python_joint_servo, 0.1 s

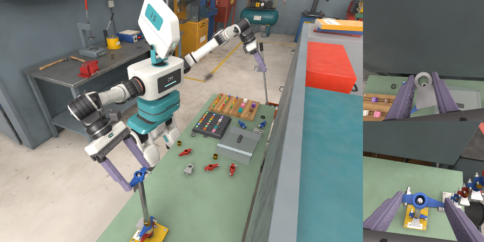R joints 130 65 -105 44 -73 87 -33, 552 -606 392, 57 14 -81, 24 -97 0, 86. L joints 137 39 -103 81 -90 96 60, 573 303 472, 53 24 -81, 41 -91 0, 35. Torso joints 312. Base. Camera 944 -860 917, -52 63 -58, 77 64 0
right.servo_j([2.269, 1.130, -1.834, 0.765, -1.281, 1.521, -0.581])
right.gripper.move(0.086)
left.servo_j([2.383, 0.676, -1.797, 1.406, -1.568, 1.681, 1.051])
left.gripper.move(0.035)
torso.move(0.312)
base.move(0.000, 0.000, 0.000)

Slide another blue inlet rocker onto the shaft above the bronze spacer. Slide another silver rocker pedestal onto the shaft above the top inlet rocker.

right.servo_j([2.225, 1.207, -1.832, 0.880, -1.282, 1.458, -0.553])
right.gripper.move(0.076)
left.gripper.move(0.000)
